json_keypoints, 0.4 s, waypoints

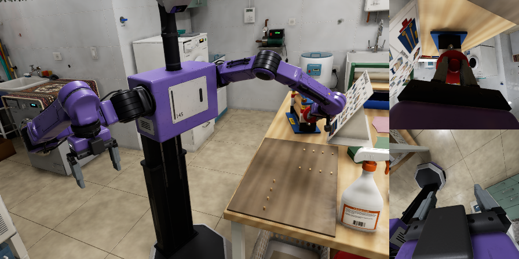R 258 -460 270, 0 0 -100, 0 -100 0, 94. L 398 537 131, -59 54 -60, -76 -61 21, 31. Base. Camera 908 -674 661, -68 60 -42, 69 72 -9
{"right": {"points": [258.5, -459.9, 389.7, 258.4, -402.9, 269.6, 258.4, -516.9, 269.7]}, "left": {"points": [469.4, 472.3, 202.3, 378.6, 521.4, 136.0, 417.4, 552.5, 125.4]}, "base": [0.0, 0.0, 0.000]}

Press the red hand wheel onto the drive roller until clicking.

{"right": {"points": [258.3, -460.0, 389.6, 258.3, -403.1, 269.6, 258.3, -517.1, 269.7]}, "left": {"points": [471.7, 469.3, 161.3, 385.7, 521.7, 93.4, 414.9, 545.2, 85.4]}, "base": [0.0, -0.1, 0.000]}
